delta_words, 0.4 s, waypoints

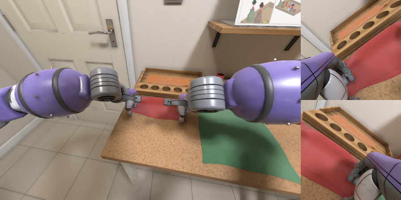R 126 345 287, 0 100 0, 17 0 99, 36, tips 15 21 125, 21 72 125, 4 72 125, -12 73 122. L -81 345 322, 0 100 0, -17 0 -99, 36, tips 15 -21 124, 21 -72 125, 4 -72 125, -13 -73 122. Base. Head 8 42. Camera 360, 0 67 74, 100 0 0

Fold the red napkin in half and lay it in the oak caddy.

R left 1 down 2 near 7 tipaway 0 open 1t500500500i500500501m501501501r500500500 L left 1 down 1 near 6 tipaway 0 open 1t500500500i500499501m500500501r500500500 B500500500
